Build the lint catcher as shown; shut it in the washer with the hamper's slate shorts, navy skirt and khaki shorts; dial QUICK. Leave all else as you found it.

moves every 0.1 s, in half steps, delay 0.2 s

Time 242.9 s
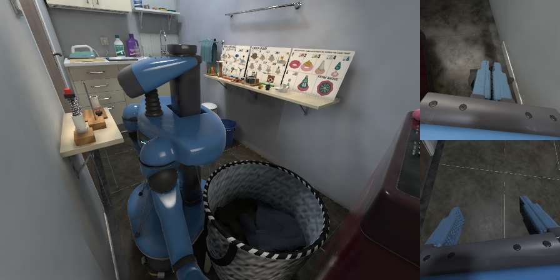C529 R350663591461567564568474569094e386693516 L521673249524563426404505473007e479694341

L490452511498502500500
hold
hold
hold
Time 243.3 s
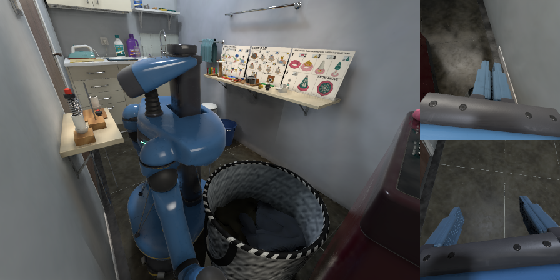C529 R350663591461567564568474569094e386693516 L518659253524561425404506474007e482690335

hold
hold
hold
hold
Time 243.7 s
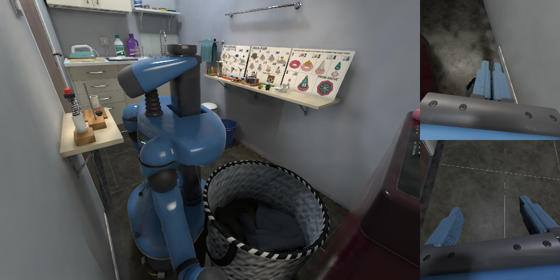C529 R350663591461567564568474569094e386693516 L518659252523561425403505474007e482690335

hold
R500498500 L500494500
R500492500e500492500 L500488500e500490498
R500484500e500482498 L500482502e500482500
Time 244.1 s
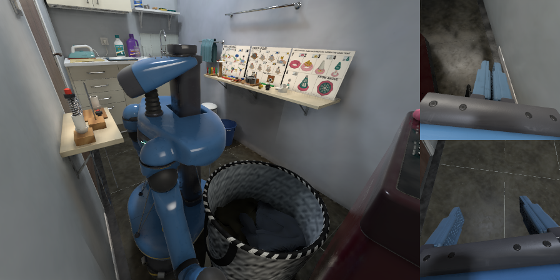C529 R350663591461567564568474569094e386693516 L518659252523561425403505474007e482690335

R500476500e500474498 L500476502e500474502
R500470500e500468498 L500468500e500468500
R500462500e500462500 L500460500e500460498
R500454500e499458504 L500452500e503456494
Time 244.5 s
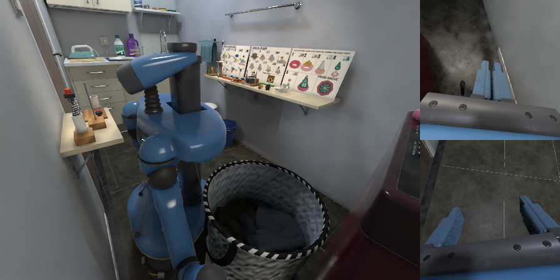C529 R350659590461567564568474569094e386690516 L518654252523561425403505474007e483686335

R500448500e496454510 L500446500e506452491
R500456502e499458506 L500452500e503456494
R500458502e500460502 L500456502e502458498
R500460500e500460500 L500458502e500460500
